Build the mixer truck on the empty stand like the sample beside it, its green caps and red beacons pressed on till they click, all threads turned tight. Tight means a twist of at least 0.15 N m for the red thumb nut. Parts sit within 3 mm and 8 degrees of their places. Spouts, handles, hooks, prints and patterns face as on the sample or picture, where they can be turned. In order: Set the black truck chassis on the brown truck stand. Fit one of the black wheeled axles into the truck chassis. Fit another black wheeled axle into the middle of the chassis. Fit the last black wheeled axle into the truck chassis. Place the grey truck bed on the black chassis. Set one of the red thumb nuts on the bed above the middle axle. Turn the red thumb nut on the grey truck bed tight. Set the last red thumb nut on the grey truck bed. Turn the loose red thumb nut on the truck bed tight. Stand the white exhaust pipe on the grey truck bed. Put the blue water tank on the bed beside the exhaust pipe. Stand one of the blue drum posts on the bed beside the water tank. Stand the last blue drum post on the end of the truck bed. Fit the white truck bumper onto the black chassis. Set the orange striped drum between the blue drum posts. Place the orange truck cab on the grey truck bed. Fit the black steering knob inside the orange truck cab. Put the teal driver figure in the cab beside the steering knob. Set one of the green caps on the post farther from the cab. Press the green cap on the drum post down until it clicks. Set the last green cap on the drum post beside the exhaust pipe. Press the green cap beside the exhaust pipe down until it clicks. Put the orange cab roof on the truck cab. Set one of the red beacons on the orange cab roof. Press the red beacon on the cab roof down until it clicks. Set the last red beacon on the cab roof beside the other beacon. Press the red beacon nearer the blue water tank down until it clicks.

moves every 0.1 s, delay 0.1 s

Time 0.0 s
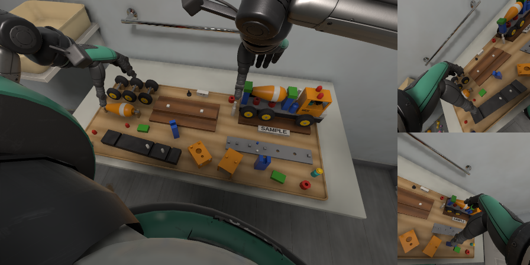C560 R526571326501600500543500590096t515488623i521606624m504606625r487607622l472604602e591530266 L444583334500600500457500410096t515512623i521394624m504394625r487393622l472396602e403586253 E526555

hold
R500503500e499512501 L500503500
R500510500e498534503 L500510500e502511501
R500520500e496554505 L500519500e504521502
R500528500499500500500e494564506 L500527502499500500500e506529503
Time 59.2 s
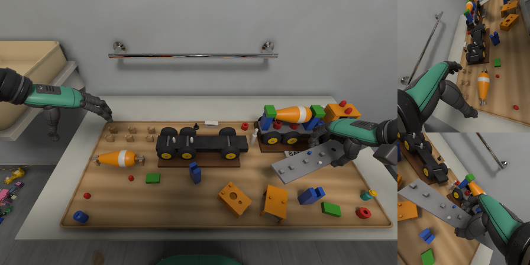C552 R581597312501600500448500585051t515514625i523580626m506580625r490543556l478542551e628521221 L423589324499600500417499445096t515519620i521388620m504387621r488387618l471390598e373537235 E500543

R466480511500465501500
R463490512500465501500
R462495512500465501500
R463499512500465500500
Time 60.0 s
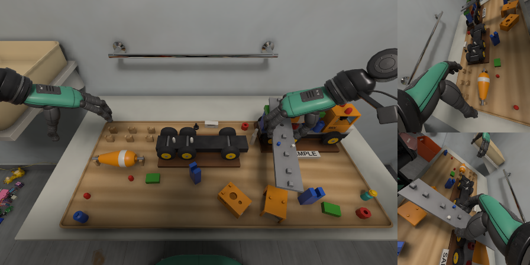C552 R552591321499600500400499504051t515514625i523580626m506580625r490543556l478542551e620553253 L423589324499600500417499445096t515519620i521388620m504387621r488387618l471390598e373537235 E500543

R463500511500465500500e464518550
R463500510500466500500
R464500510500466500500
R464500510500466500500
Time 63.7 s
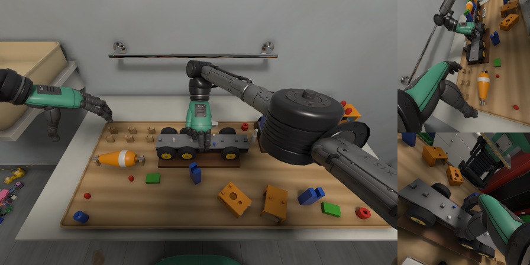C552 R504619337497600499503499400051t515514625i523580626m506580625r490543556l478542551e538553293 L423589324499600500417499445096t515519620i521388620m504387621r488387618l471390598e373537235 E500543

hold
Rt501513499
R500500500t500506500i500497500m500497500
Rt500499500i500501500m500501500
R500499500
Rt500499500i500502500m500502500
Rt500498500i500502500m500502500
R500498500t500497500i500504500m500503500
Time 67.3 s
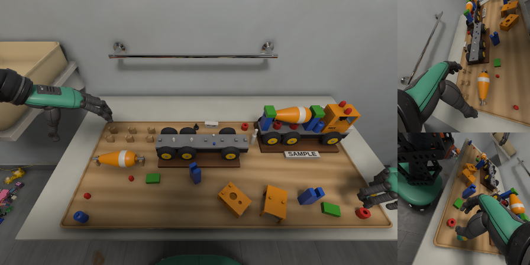C552 R615621284499600500402499519042t515518624i524575625m506576625r490540566l478539560e628528215 L423589324499600500417499445096t515519620i521388620m504387621r488387618l471390598e373538235 E500543

R500516500
R500507500
hold
hold
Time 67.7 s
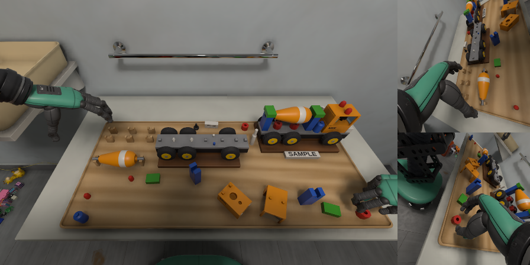C552 R615625284499600500402499519042t515518624i524575625m506576625r490540566l478539560e629529217 L423589324499600500417499445096t515519620i521388620m504387621r488387618l471390598e373538235 E500543

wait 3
R499499500
hold
hold
R500501500
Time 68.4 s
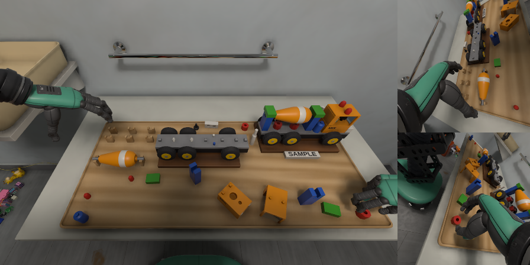C552 R615625284499600500402499519042t515518624i524575625m506576625r490540566l478539560e629529217 L423589324499600500417499445096t515519620i521388620m504387621r488387618l471390598e373537235 E500543

R500507499499501500500
R500514498t500503500i500498500m500498500
R500516499499501500500t500508500i500492500m500492500
R500514499t500512500i500488500m500488500
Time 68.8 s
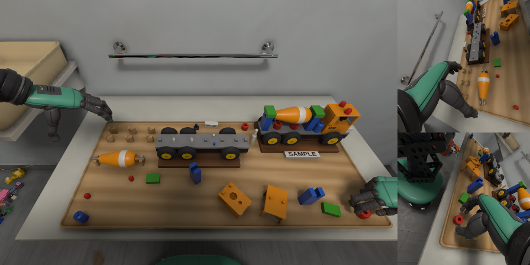C552 R615629284499600499402499520037t515521624i524573625m506573625r490540566l478539560e629531219 L423589324499600500417499445096t515519620i521388620m504387621r488387618l471390598e373538235 E500543

R500508500t500511500i500488500m500488500
Rt500502500i500498500m500498500
Rt501504499i500499499m500500499r500500499l501501499
Rt501509497i499498498m500498498r500500497l501501497
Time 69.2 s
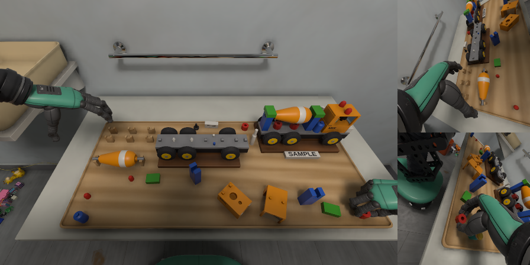C552 R615631284499600499402499521023t515528624i524565625m506566625r490540566l478539559e629532220 L423589324499600500417499445096t515519620i521388620m504387621r488387618l471390598e373537235 E500543

Rt501512497i499495499m500495498
Rt501510497r500500497
Ri499493498m500494498r500500497l500500498
Rt501510497l501500498
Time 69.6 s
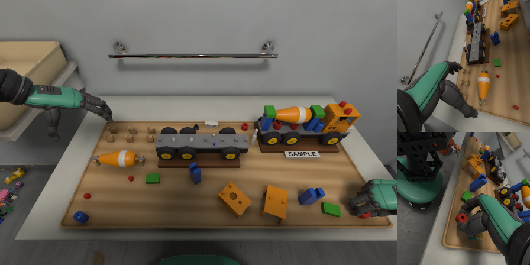C552 R615632284499600499402499521020t515530624i524565625m506565625r490540563l479540556e629532220 L423589324499600500417499445096t515519620i521388620m504387621r488387618l471390598e373538235 E500543

Ri499493498m500494498r500500497l501501498
Rr500500497l500501498
hold
R500494500r500501497l500500498
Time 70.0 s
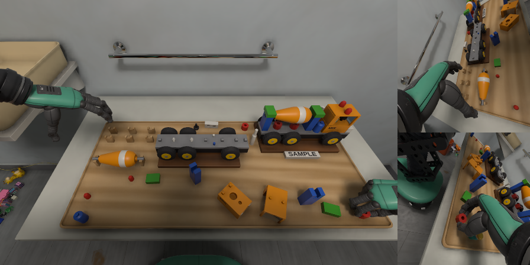C552 R615632284499600499402499521020t515529624i524564625m506565625r490540559l479541554e629532220 L423589324499600500417499445096t515519620i521388620m504387621r488387618l471390598e373538235 E500543

R500485500
R498472501500499500500r500501498l500501498
R495459502500498501500
R487454506500497501500
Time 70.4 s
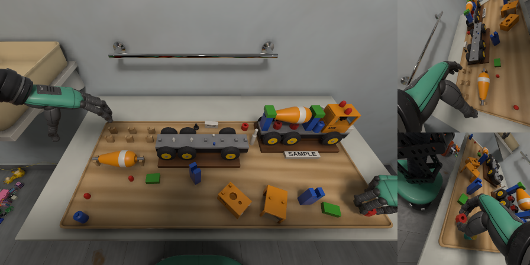C552 R615624284499600499402499520020t515529624i524564625m506565625r490541557l478541552e629529217 L423589324499600500417499445096t515519620i521388620m504387621r488387618l471390598e373537235 E500543

R474457512500496500500r500501499
R461468518500495500500
R453480522500494500500
R449490524500493501500
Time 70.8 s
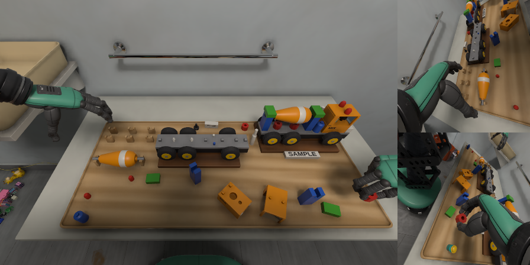C552 R601608290500600499401500513020t515529624i524564625m506565625r490542556l478542551e628527216 L423589324499600500417499445096t515519620i521388620m504387621r488387618l471390598e373538235 E500543

R448495524500493501500
R448497524500493501500
R447497524500492500500
R447497524500492500500
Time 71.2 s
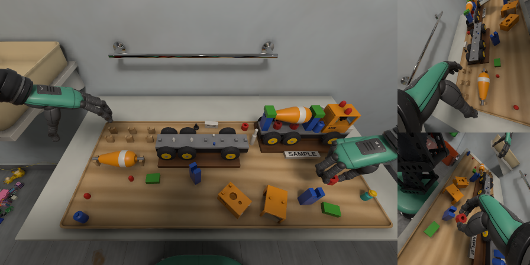C552 R580606299500600499400500502020t515529624i524564625m506565625r490542556l478542551e629534228 L423589324499600500417499445096t515519620i521388620m504387621r488387618l471390598e373538235 E500543

R447497523500492500500
R447497524501492501500
R447497523501491501500
R447497523501492500500e483518547
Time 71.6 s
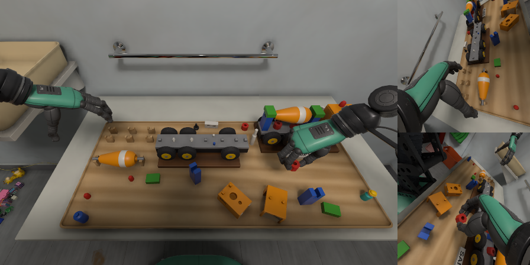C552 R562605307500600499400500492020t515529624i524564625m506565625r490542556l478542551e627541241 L423589324499600500417499445096t515519620i521388620m504387621r488387618l471390598e373538235 E500543

R448497523500492500500e479516547
R448497523500492500500e474514548
R448497523500492500500t500511498r499501499e470513546
R448497523501492500500e466511544
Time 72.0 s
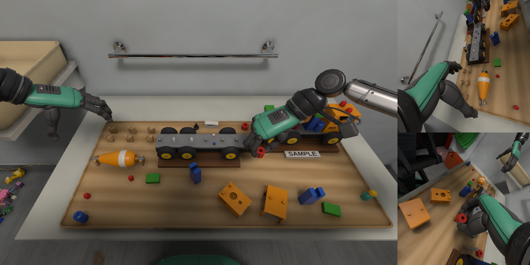C552 R538604318501600499402500479020t515529624i524564625m506565625r490542556l478542551e615549265 L423589324499600500417499445096t515519620i521388620m504387621r488387618l471390598e373537235 E500543

R448497523501492500500e462509542
R447497523501493501500e459507539
R448498522501493500500e456505536
R448498522501493500500e453503533
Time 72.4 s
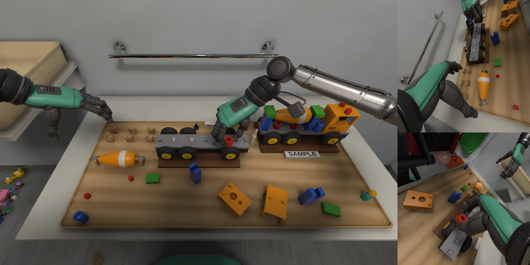C552 R517604327501600499405500469020t515529624i524564625m506565625r490543556l478542551e598553281 L423589324499600500417499445096t515519620i521388620m504387621r488387618l471390598e373537235 E500543

R448499522501494500500e450502530
R452503521501495500500e451502525
R459508519501496500500e454503518
R471514513501497501500e465505511
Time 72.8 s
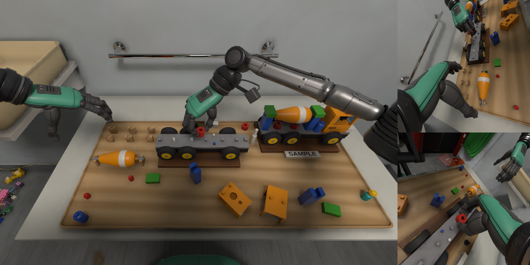C552 R498604335501600499408501461020t515529624i524564625m506565625r490543556l478542551e578553291 L423589324499600500417499445096t515519620i521388620m504387621r488387618l471390598e373537235 E500543

R486517506501498501500
R497515502
hold
R500501500
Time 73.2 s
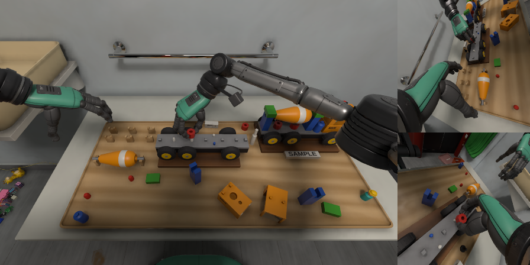C552 R494610337500600500408500460020t515529624i524564625m506565625r490543556l478542551e573555292 L423589324499600500417499445096t515519620i521388620m504387621r488387618l471390598e373537235 E500543

hold
hold
R501500500
R501502499500500499500
R501504498499500497500
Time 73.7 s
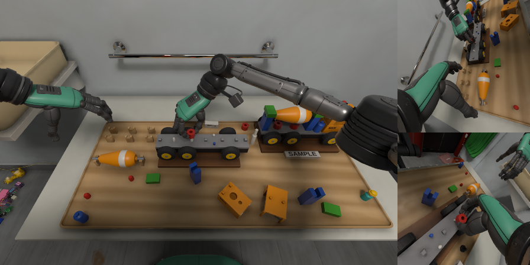C552 R494610337500600500408500460020t515529624i524564625m506565625r490543556l478542551e573556292 L423589324499600500417499445096t515519620i521388620m504387621r488387618l471390598e373537235 E500543

R500505497499500497500
R500505498499500498500
R501506499
R501506500
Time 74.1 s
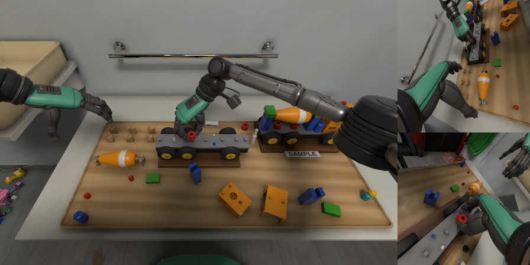C552 R494612337504600499408503460020t515529624i524564625m506565625r490543556l478542551e572556293 L423589324499600500417499445096t515519620i521388620m504387621r488387618l471390598e373537235 E500543

R500505500
R500505500
R500499500t502512496i499495499m500495499
hold
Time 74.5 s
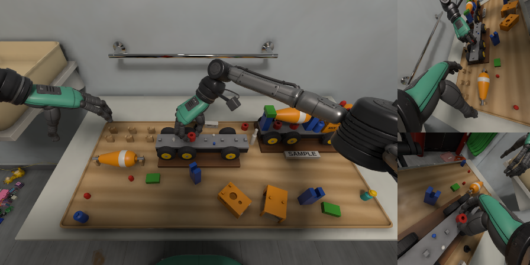C552 R494613337504600499408503460020t514529624i524564625m506565625r490543556l478542551e571556293 L423589324499600501417499445096t515519620i521388620m504387621r488387618l471390598e373537235 E500543

R500500500
hold
hold
hold
R500500500501513499500t501511497
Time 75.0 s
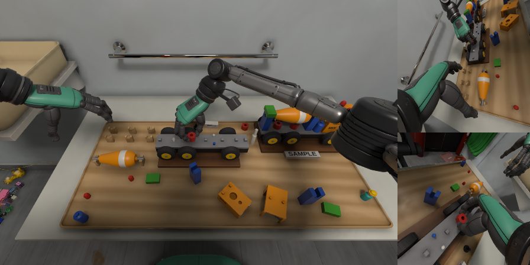C552 R494613337504600499408503460020t515529624i524564625m506565625r490543556l478542551e572556292 L423589324499600500417499445096t515519620i521388620m504387621r488387618l471390598e373537235 E500543

R500499500501526499500t501510498m500496499
R501499500502539499500t501509498i499496499
R501499500502546500500m500497499
R501499500502548500500t501508498
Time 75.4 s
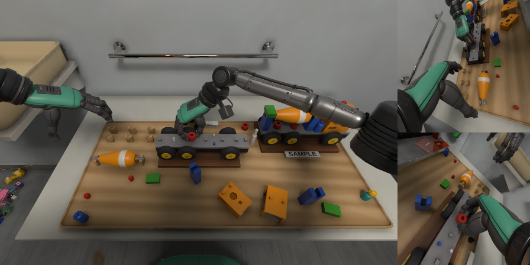C552 R494613337505600499400505507020t515529624i524564625m506565625r490543556l478542551e583556289 L423589324499600500417499445096t515519620i521388620m504387621r488387618l471390598e373537235 E500543

R500499500502547500500
R500499500502547499500
R500499500502548499500
R500499500502549499500
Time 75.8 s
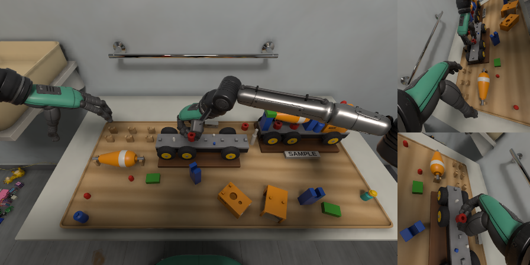C552 R494613337505600498425505566021t515529624i524565625m506566625r490543556l478542551e587555287 L423589324499600500417499445096t515519620i521388620m504387621r488387618l471390598e373537235 E500543

R499499500502552499500t501507498
R499499500502555499500
R500499500502557499500e462513509
R500499499502557498500
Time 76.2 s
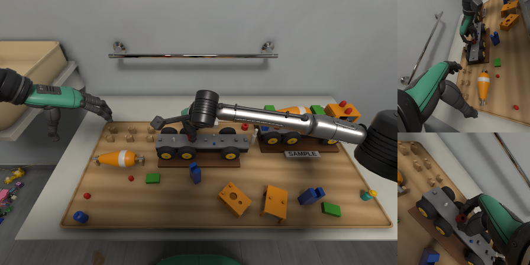C552 R494613337504600498490502599021t515529624i524564625m506566625r490543556l478542551e577561289 L423589324499600500417499445096t515519620i521388620m504387621r488387618l471390598e373537235 E500543

R500499499502557498500
R500499499502556498500e446511504
R500499499502556498500e446505502
R500500499502556498500e448486506
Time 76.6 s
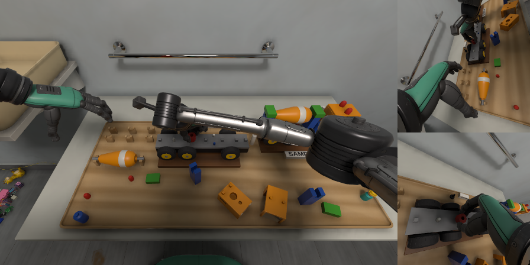C552 R494613337503600498563499578021t515529624i524564625m506565625r490543556l478542551e557565291 L423589324499600500417499445096t515519620i521388620m504387621r488387618l471390598e373537235 E500543

R500499498502556498500e451465511
R501498499502556499500t501505499i500497499m500497499e453456510
R501498500502557499500t500501500i500499500m500499500e453465501
R501498500502555499500t500499500i500501500m500501500e454477493
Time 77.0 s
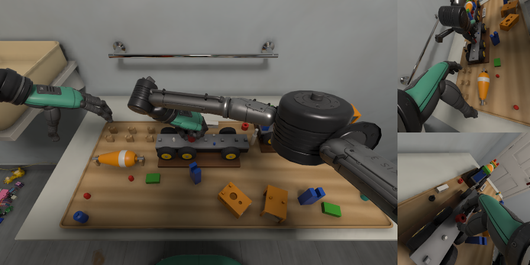C552 R494614337504600498599496511021t515529624i524565625m506565625r490543556l478542551e538551293 L423589324499600500417499445096t515519620i521388620m504387621r488387618l471390598e373537235 E500543

R501498500502545500500t500499500m500502500e462488491
R501498500502533500500t500498500i499502500m500503500
R501499500501518500500t500498500i500503500m500503500
Rt500497500i500504500m500503500
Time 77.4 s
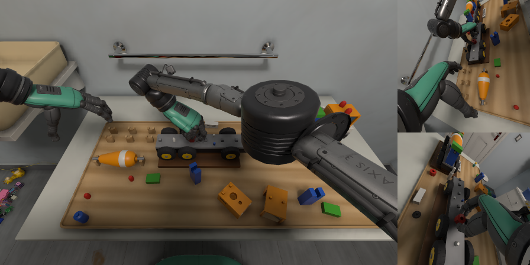C552 R494613337504600498593496463027t514526624i524567625m507568625r490543556l478542551e526549290 L423589324499600500417499445096t515519620i521388620m504387621r488387618l471390598e373538235 E500543

hold
Ri500501500
Ri500501500r500499502l500500502
Rr500498506l500499503
Rr500499505
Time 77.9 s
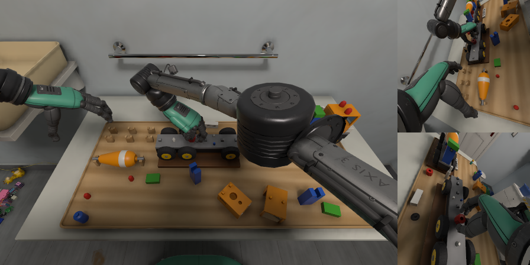C552 R494613337504600498593496463031t514524624i524570625m507570625r490542557l478542552e526549290 L423589324499600500417499445096t515519620i521388620m504387621r488387618l471390598e373537235 E500543

Rr500499503l501498505
R501500499r501498504l501499503
Rl500500503
Rr500499503l500500502
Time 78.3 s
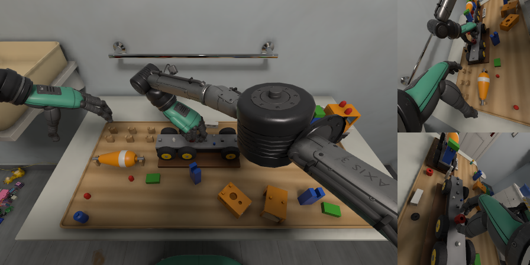C552 R494613337504600498593496463031t514524624i524570625m507570625r490540562l478540557e526549290 L423589324499600500417499445096t515519620i521388620m504387621r488387618l471390598e373537235 E500543

R500500500t501500500
Rr500501502l501499502
R499500500500492500500
R499500500499480500500r500501501
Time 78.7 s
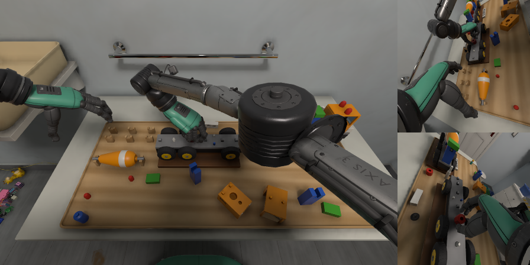C552 R494614337504600498594496466031t515524624i524570625m507570625r490540566l479539559e527549290 L423589324499600500417499445096t515519620i521388620m504387621r488387618l471390598e373537235 E500543

R500500500498466500500
R500500499498454501500e538501512
R499500499498446501500e545503511
R499499499498444501500
